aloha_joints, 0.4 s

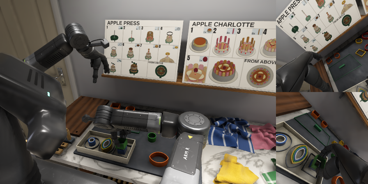R joints 93 12 -90 108 56 -99 91, 437 25 941, -5 -12 -99, 100 0 -5, 38, tips 15 20 124, 24 73 125, 7 73 125, -10 42 57, -22 42 51. L joints 112 32 -71 84 74 -97 49, 554 152 1205, 0 0 -100, -100 0 0, 96, tips 15 12 123, 23 -106 124, 6 -106 125, -10 -40 66, -21 -39 60. Torso joints 270. Base. Camera -76 -231 1505, 83 27 -48, 30 -95 -2
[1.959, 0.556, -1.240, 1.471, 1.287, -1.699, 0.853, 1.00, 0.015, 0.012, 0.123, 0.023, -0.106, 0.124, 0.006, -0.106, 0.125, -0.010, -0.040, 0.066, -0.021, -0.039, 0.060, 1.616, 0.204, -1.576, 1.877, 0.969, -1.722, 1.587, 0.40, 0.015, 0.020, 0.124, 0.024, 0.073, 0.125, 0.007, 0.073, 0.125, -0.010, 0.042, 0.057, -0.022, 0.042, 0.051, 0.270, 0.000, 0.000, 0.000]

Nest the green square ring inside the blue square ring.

[1.959, 0.556, -1.240, 1.471, 1.287, -1.699, 0.853, 1.00, 0.015, 0.012, 0.123, 0.023, -0.106, 0.124, 0.006, -0.106, 0.125, -0.010, -0.041, 0.066, -0.021, -0.039, 0.059, 1.598, 0.229, -1.588, 1.926, 0.924, -1.712, 1.629, 0.24, 0.016, 0.038, 0.120, 0.023, 0.064, 0.124, 0.006, 0.064, 0.123, -0.010, 0.042, 0.057, -0.022, 0.042, 0.051, 0.270, 0.000, 0.000, 0.000]
